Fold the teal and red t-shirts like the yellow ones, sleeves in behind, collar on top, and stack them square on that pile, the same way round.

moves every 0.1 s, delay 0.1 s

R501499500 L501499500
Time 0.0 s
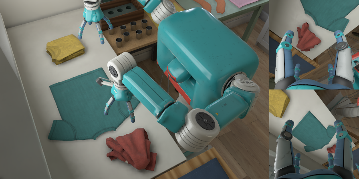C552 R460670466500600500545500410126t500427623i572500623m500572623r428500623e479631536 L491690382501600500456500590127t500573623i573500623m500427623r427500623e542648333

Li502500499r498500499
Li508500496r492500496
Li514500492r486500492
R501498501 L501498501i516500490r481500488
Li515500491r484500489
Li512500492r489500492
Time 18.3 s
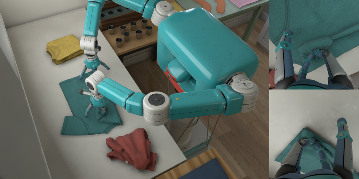C552 R449746472500600500544500410001t500493623i579500621m500507624r417500619e466658535 L463745414500600500456500590002t500506624i575500622m500491624r416500618e520679372

R502493501 L504491502
R502491501 L506489503
R503490501 L507488504
R504490502 L507487504
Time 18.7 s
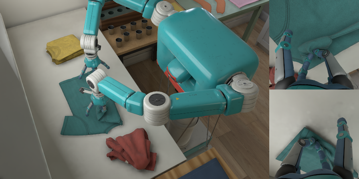C552 R449744472500600500544500410001t500493623i579500621m500507624r417500619e467657536 L464742415500600500456500590002t500506624i575500622m500491624r416500618e520676370

R505489503 L508486504
R506489503 L510486505
R508490504 L511487506
R510491505 L512488506
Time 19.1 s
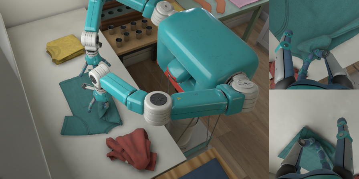C552 R452740473500600500545500410001t500493623i579500621m500507624r417500619e469655538 L468737417500600500456500590002t500506624i575500622m500491624r416500618e521673368

R512492506 L513489507
R513494506 L514490507
R513496507 L514492507
R514498507 L516493508
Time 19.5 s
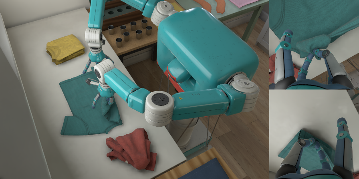C552 R457737476500600500544500410001t500493623i579500621m500507624r417500619e471654542 L473733419500600500456500590002t500506624i575500622m500491624r416500618e521670365

R515500508 L517493509
R515503508 L517493509
R514505507 L517494509
R513507507 L517496509
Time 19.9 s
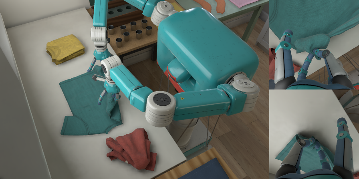C552 R463738479500600500544500410001t500493623i579500621m500507624r417500619e473654545 L481730423500600500456500590002t500506624i575500622m500491624r416500618e522667364

R512508506e501500502 L517497509
R511509505 L516499509
R509509504 L515500508
R507510504 L513502507
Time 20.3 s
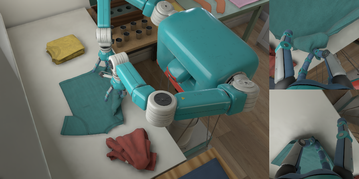C552 R468742481500600500544500410001t500493623i579500621m500507624r417500619e473655546 L488730426500600500455500590002t500506624i575500622m500491624r416500618e522667363

R505509503 L512502506
R504508502 L512503506
R503508502 L511503506
R502508501 L510504505
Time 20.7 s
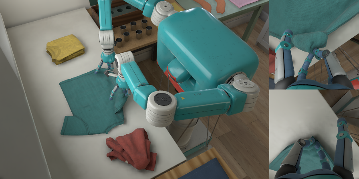C552 R470747482500600500544500410001t500493623i579500621m500507624r417500619e472657546 L493731429500600500456500590002t500506624i575500622m500491624r416500618e522667363

R501506501 L508503504
L505501502
R501500501
hold
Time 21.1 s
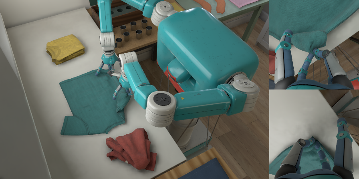C552 R470749482500600500544500410001t500493623i579500621m500507624r417500619e472658545 L496733430500600500456500590002t500506624i575500622m500491624r416500618e522667364

hold
hold
R500499501t500524482m500465470r498500498
R499500502t500515488i504500497m500475480r496500497
R499500503t500498496i512500492m500497494r494500496
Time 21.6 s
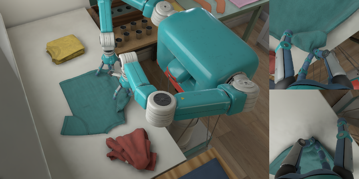C552 R470750483500600500544500410001t500493623i580500620m500507624r418500619e472658546 L496733430500600500456500590002t500506624i575500622m500491624r416500618e522667364

R499500504t500485500i513500492m500514499r488500491
R499499504t500483500i511500492m500518500r489500492
R499499503t500483502i508500493m500520502r493500495
R499499502t500493501i503500497m500511501
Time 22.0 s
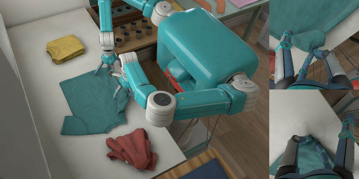C552 R469750484500600500544500410031t500477623i591500613m500521623r408500612e472658547 L496733430500600500456500590002t500506624i575500622m500491624r416500618e522667364

R499499503i506500494m500504501r496500497
R499499503t500501500i505500496m500499500
R500499503t500504499i504500497m500493498 L501499501
R499499503t500507497i499500500m500488495r502500502
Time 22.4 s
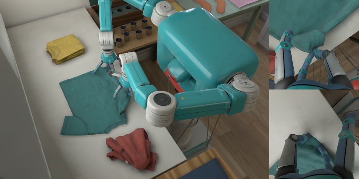C552 R469750485500600500544500410034t500477623i594500610m500524623r406500610e473658548 L496733430500600500455500590002t500506624i575500622m500491624r416500618e522667364

R499499503i495500504m500489496r505500504
Rt500503499m500495499r506500505
Rt500499501i495500504m500501502
Ri495500503m500503502r502500501
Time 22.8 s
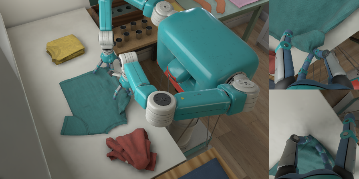C552 R468750486500600500544500410020t500482621i590500614m500515620r411500614e474658548 L496733430500600500456500590002t500506624i575500622m500491624r416500618e522668364

Ri498500501m500503502r499500499
Rt500499501r497500498
R501498500t500501500i503500498m500500501r495500496
R500494501500501500500t500502500i501500500m500498499r496500497
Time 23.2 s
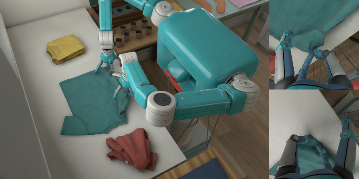C552 R468750486500600500544500410024t500481622i588500615m500518622r411500615e474658548 L496733430500600500456500590002t500506624i575500622m500491624r416500618e522668364

R500491501500502500500m500498499
R500489501500502500500t500501500m500499500
R500488501500502500500t500497502i506500495m500505502r494500495
R500489501500502500500i505500496m500505502
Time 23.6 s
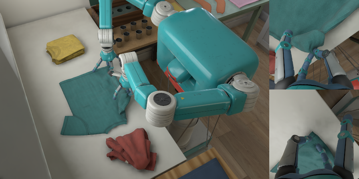C552 R468746486500600500542500409022t500482622i589500614m500517622r408500613e475656550 L496733430500600500456500590002t500506624i575500622m500491624r416500618e522668364

R500491500500503500500t500497501r497500497
R500494500500508501500i503500497r498500498
R500497501500512500500i503500497
R500498501500514500500i503500497
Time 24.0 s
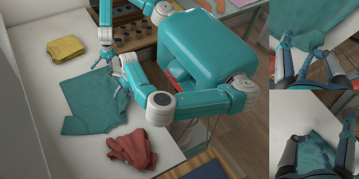C552 R468744486500600500531500405028t500479623i593500612m500521623r405500609e476656551 L496733430500600500456500590002t500506624i575500622m500491624r416500618e522668364

R500498501500516500500i502500498r499500499
R500498501500517500500
R499498501500517500500e500497499
R499498501500517500500i504500496
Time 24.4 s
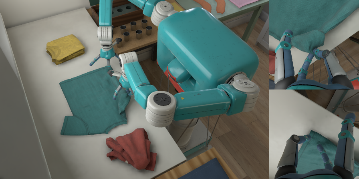C552 R467743487500600500507500400028t500479623i592500613m500521623r404500609e476655551 L496733430500600500456500590002t500506624i575500622m500491624r416500618e522667364

R500498500500517500500
R500499500500518500500
R500498501500518500500
R500498501500518500500
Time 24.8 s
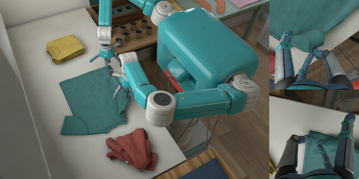C552 R467743487500600500479500402028t500479623i592500612m500521623r404500608e476655551 L496733430500600500456500590002t500506624i575500622m500491624r416500618e522667364

R500499501500518501500
R499499501500518501500
R500498501500518500500
R500498500500518500500
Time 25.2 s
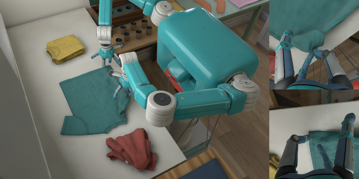C552 R466743487500600500453500412028t500479623i592500612m500521623r404500608e476656551 L496733430500600500456500590002t500506624i575500622m500491624r416500618e522667364

R500498500500517500500
R500498500500516500500
R500499501500516500500e500497499
R500499501500515500500
